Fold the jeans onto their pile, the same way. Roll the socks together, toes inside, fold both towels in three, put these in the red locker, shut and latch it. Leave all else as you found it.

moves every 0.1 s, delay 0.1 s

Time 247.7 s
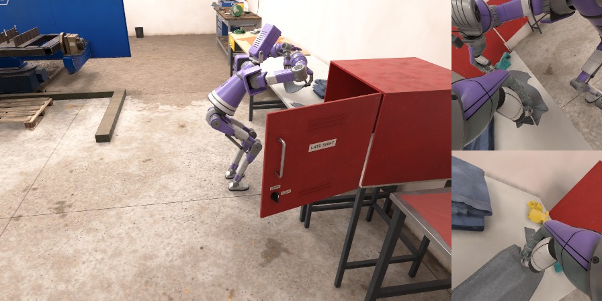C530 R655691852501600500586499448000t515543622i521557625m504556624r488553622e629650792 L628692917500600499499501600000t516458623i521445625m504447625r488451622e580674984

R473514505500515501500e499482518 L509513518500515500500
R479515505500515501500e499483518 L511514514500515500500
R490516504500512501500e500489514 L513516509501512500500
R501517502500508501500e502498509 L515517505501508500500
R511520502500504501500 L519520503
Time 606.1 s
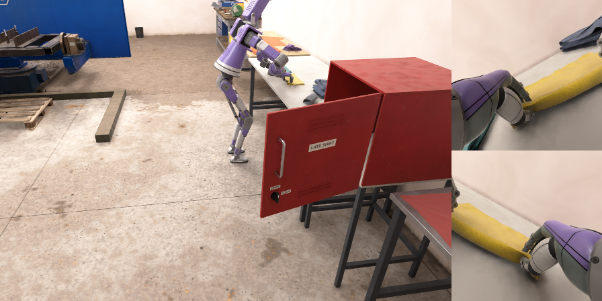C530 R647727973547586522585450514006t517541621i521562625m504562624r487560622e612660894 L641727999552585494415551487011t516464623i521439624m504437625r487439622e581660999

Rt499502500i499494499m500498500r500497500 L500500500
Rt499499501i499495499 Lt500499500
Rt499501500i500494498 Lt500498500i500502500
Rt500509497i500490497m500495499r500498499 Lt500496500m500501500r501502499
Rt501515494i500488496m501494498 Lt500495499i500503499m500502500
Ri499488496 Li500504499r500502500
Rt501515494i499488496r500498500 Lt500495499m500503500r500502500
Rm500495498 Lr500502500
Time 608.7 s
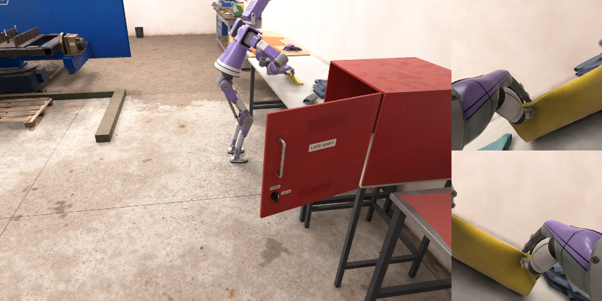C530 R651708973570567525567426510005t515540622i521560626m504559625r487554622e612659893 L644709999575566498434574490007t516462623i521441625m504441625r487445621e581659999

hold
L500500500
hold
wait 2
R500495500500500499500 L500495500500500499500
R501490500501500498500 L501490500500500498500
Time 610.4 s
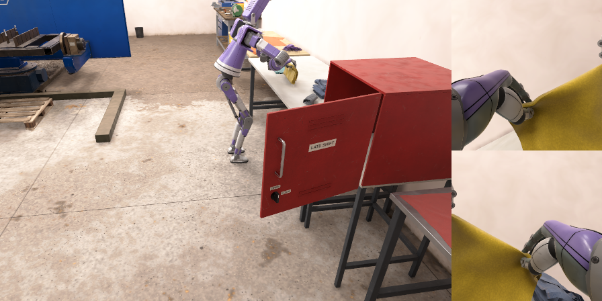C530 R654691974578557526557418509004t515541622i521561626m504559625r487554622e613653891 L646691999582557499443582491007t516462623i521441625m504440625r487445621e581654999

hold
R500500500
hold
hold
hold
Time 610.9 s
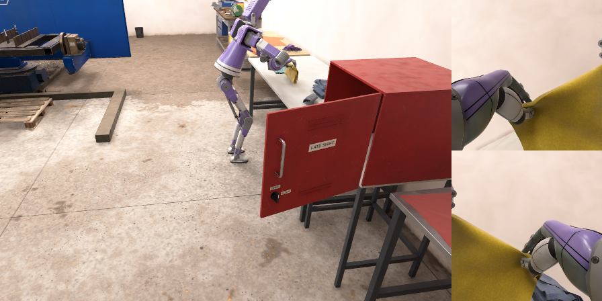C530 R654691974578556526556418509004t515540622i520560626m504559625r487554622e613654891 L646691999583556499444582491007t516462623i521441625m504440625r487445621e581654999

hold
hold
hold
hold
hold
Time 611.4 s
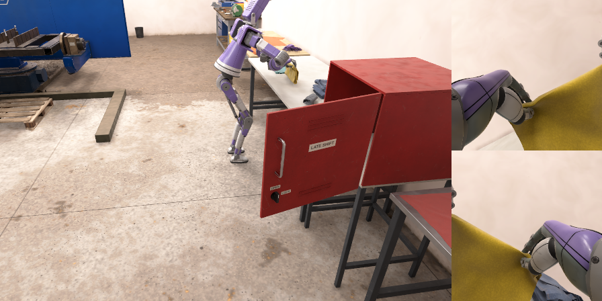C530 R654691974578556526556418509004t515540622i520560626m504559625r487554622e613654891 L646691999583556499444582491007t516462623i521441625m504440625r487445621e581654999

hold
hold
hold
hold
hold
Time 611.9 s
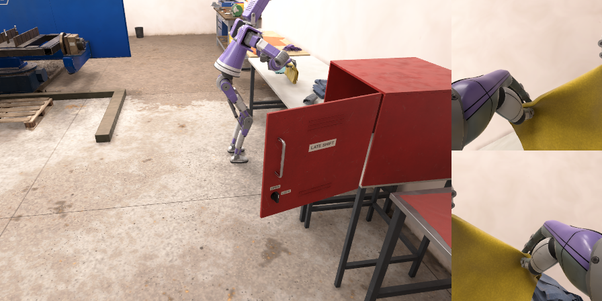C530 R654691974578556526556418509004t515540622i520560626m504559625r487554622e613654891 L646691999583556499444582491007t516462623i521441625m504440625r487445621e581654999

hold
hold
hold
B498499500
B493495500
B487489500
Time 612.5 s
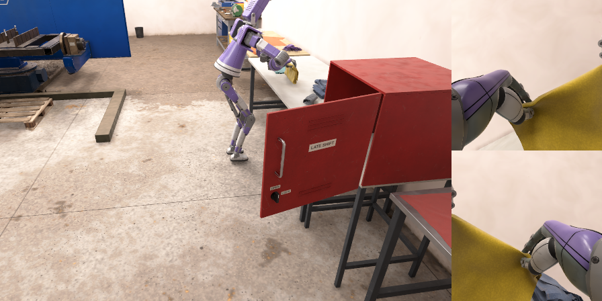C530 R653691973578557526557418509004t515540622i520560626m504559625r487554622e612654890 L646691999582557499444582491007t516462623i521441625m504440625r487445621e580654999

B481483500
B476479500
B471475501
B466471501
B462468500
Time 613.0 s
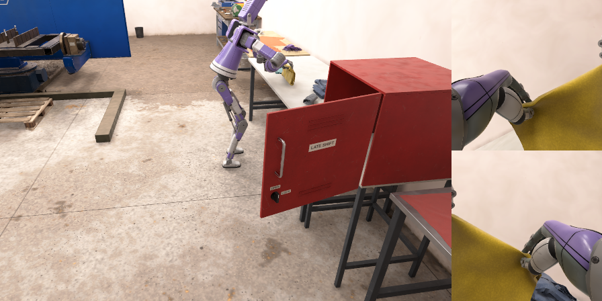C530 R642691960578557526556418509004t515541622i520560626m504559625r487554622e601654876 L634691999583556499444582491007t516462623i521441625m504440625r487445621e568654999

B459465500
B457463500
B456462501
B458463501
B458463501
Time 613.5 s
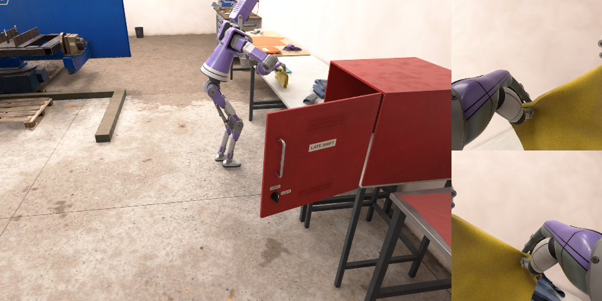C530 R622691937578556527556418509004t515541622i520561626m504559625r487554622e582654854 L614691987583556499444582491007t516462623i521441625m504440625r487445621e549654999

B459465500
B461467500
B466471500
B471475500
B475479500
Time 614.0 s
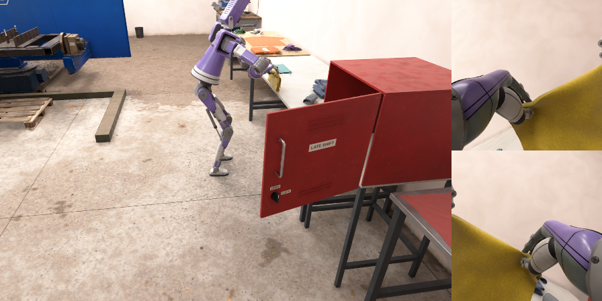C530 R606691917578556527556418509004t515541622i520561626m504559625r487554622e565654834 L598691968583556499444582491007t516462623i521441625m504440625r487445621e532654999

B481483501
B487488501
B493494500
hold
B500499500
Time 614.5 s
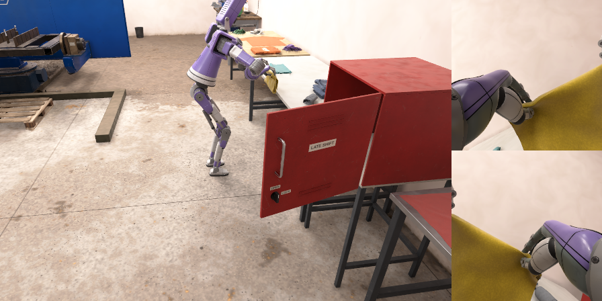C530 R600691911578556527556418509004t515541622i520561626m504559625r487554622e560654828 L592691961583556499444582491007t516462623i521441625m504440625r487445621e527654999

B500497500
B500495500
B500493500
B500492500
B500491500
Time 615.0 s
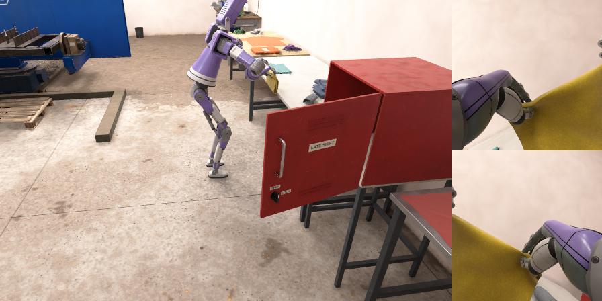C530 R601691908578556527556418509004t515540622i520561626m504559625r487554622e560654825 L593691959583556499444582491007t516462623i521441625m504440625r487445621e527654999

B500489500
B500488500
B499487500
B499485500
B500483500
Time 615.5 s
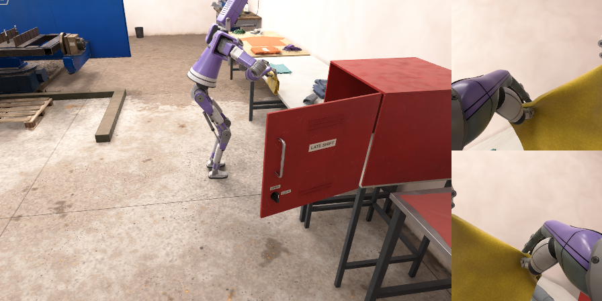C530 R602691902578557527556418509004t515540622i520561626m504559625r487554622e561654819 L594691953583556499444582491007t516462623i521441625m504440625r487445621e528654999

B500482500
B500481500
B500479500
B500478500
B500477500
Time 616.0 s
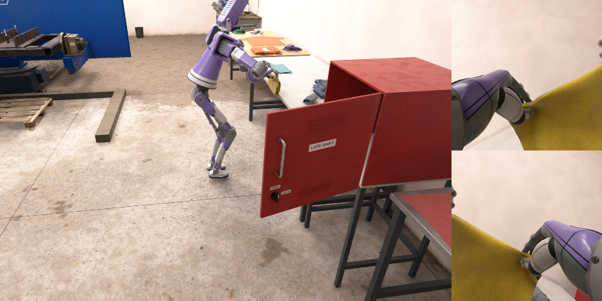C530 R604691891578556527556418509004t515541622i520561626m504559625r487554622e563654808 L596691942583556499444582491007t516462623i521441625m504440625r487445621e530654999

B500475500
B500473500
B500473500
B500472500
B500471500
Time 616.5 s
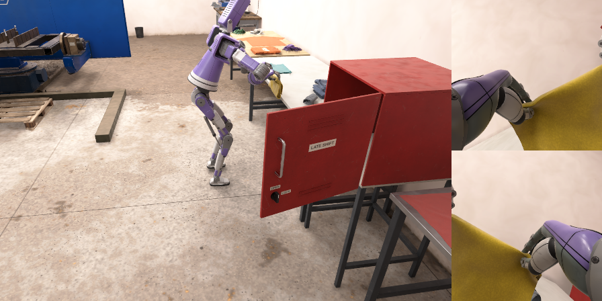C530 R606691877578556527556418509004t515540622i520561626m504559625r487554622e565654794 L598691928583556499444582491007t516462623i521441625m504440625r487445621e532654994

L500500500 B500470500
B500468500
B499467500
B499467500
B500465500
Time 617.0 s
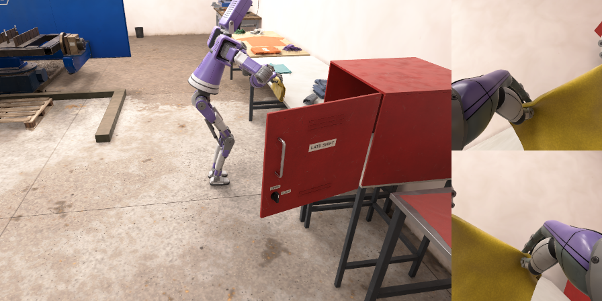C530 R608691861578556527556418509004t515540622i520561626m504559625r487554622e568654777 L600691911583556499444582491007t516462623i521441625m504440625r487445621e535654977

B500464500
B500464500
B500464500
B500462500
B500462500
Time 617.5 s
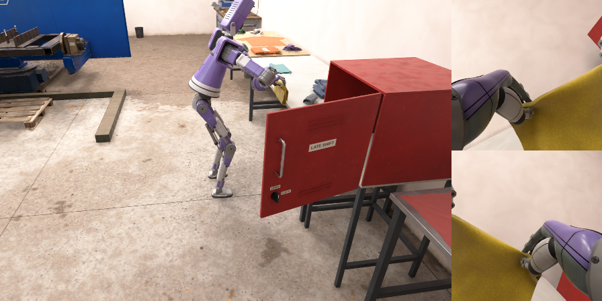C530 R611691841578556527556418509004t515540622i520561626m504559625r487554622e571654758 L604691892583556499444582491007t516462623i521441625m504440625r487445621e538654958

B500461500
B500460500
B499460500
B499459500
B500460500
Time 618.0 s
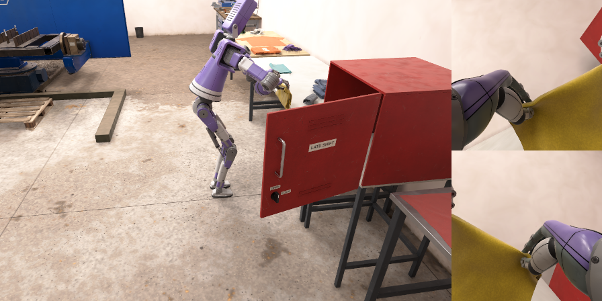C530 R615691820578556527556418509004t515541622i520561626m504559625r487554622e574654737 L607691871583556499444582491007t516462623i521441625m504440625r487445621e541654937

B500459500
B500459500
B500458500
B500458499
B500458499
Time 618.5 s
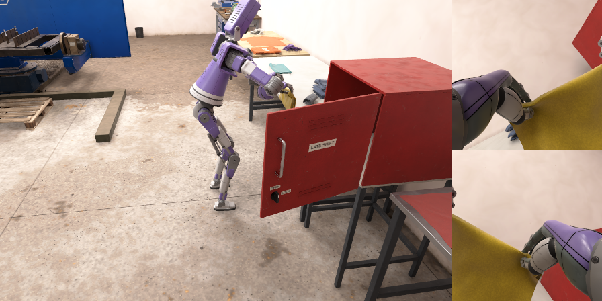C530 R618691798578556527556418509004t515540622i520561626m504559625r487554622e578654715 L610691849583556499444582491007t516462623i521441625m504440625r487445621e545654915

B499458500
B499458500
B500458500
B500459500
B500459500
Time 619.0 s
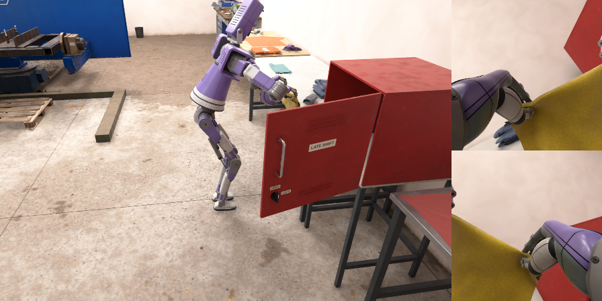C530 R622691776578556527556418509004t515540622i520561626m504559625r487554622e581654693 L614691826583556499444582491007t516462623i521441625m504440625r487445621e548654892

B500459500
B500459500
B500459500
B500459500
B500460500
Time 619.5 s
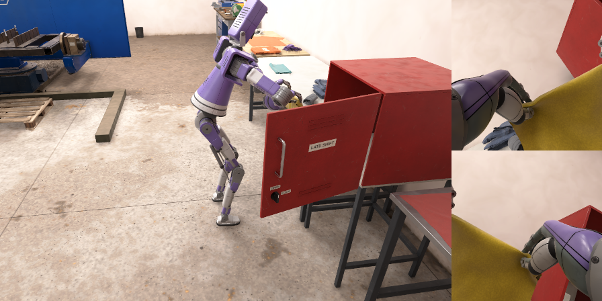C530 R625691754578556527556418509004t515540622i520561626m504559625r487554622e584654671 L617691805583556499444582491007t516462623i521441625m504440625r487445621e552654871

B499460500
B499461500
B500463500
B500463500
B500464500
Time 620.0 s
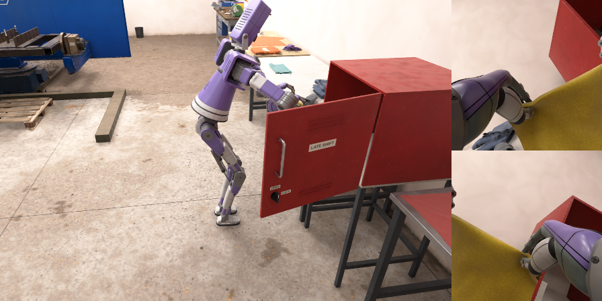C530 R628691734578556527556418509004t515540622i520561626m504559625r487554622e588654651 L620691784583556499444582491007t516462623i521441625m504440625r487445621e555654850

B500464500
B500465500
B500466500
B500466500
B500468500
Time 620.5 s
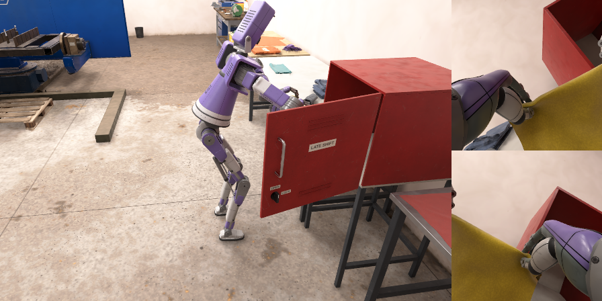C530 R631691715578556527556418509004t515540622i520561626m504559625r487554622e590654632 L623691766583556499444582491007t516462623i521441625m504440625r487445621e558654832

B500469500
B499470500
B499470500
B500471500
B500473500
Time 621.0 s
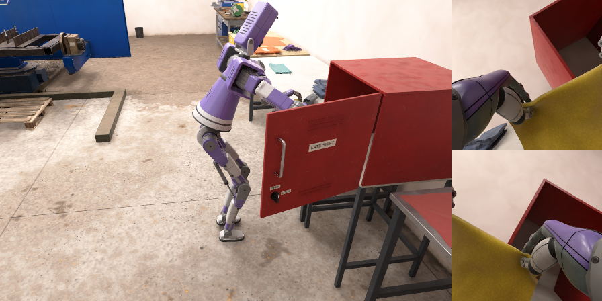C530 R634691699578556527556418509004t515540622i520561626m504559625r487554622e593654616 L626691750583556499444582491007t516462623i521441625m504440625r487445621e560654816

B500475500
B500476500
B500477500
B500479500
B500480500
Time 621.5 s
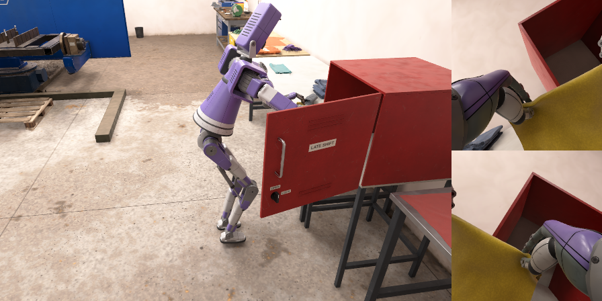C530 R636691687578556527556418509004t515540622i520561626m504559625r487554622e595654604 L628691737583556499444582491007t516462623i521441625m504440625r487445621e562654803

B500481500
B500482500
B500483500
B500485500
B500487500
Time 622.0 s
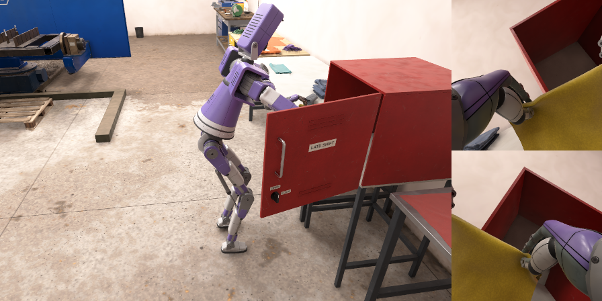C530 R637691677578556527556418509004t515540622i520561626m504559625r487554622e596654595 L629691728583556499444582491007t516462623i521441625m504440625r487445621e564654794

B500488500
B500490500
B500491500
B500493500
B500494500
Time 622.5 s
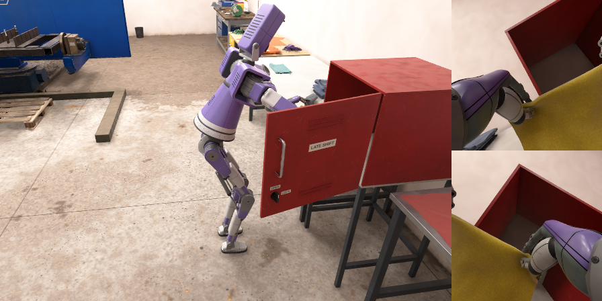C530 R638691672578556527556418509004t515540622i520561626m504559625r487554622e597654589 L630691723583556499444582491007t516462623i521441625m504440625r487445621e564654789

B500496500
B500497500
hold
hold
hold
R503500493 L503500492
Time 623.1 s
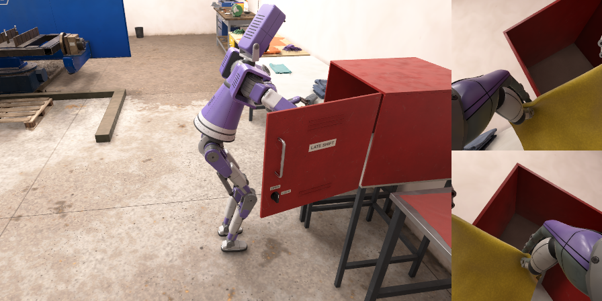C530 R638691671578556527556418509004t515540622i520561626m504559625r487554622e597654588 L630691722583556499444582491007t516462623i521441625m504440625r487445621e565654788

R506500484499501500500 L506500484501499500500
R510501476499502499500 L510500476
R513501473e490488482 L513500472501498499500e523511475
R515501472499501499500 L515501472e524510472
R517501473499502499500 L517501473501499500500e521508473
